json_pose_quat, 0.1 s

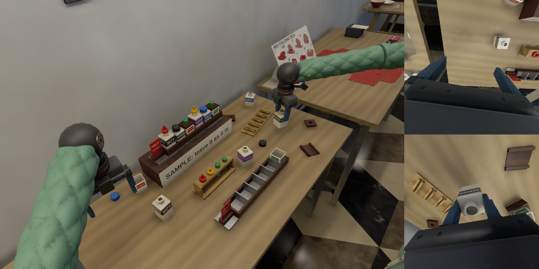R 765 -282 119, 0 0 -100, -97 23 0, 48. L 711 511 266, 0 0 -100, 0 -100 0, 110. Camera 216 521 807, 64 -42 -64, -60 -79 -9
{"right": {"position": [0.765, -0.282, 0.119], "rotation": [0.000, 0.618, -0.786, 0.002], "gripper": 0.048}, "left": {"position": [0.711, 0.511, 0.266], "rotation": [0.001, 1.000, 0.000, -0.001], "gripper": 0.110}}

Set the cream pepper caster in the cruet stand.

{"right": {"position": [0.742, -0.224, 0.134], "rotation": [0.000, 0.641, -0.767, 0.001], "gripper": 0.038}, "left": {"rotation": [0.000, 1.000, 0.000, -0.001]}}
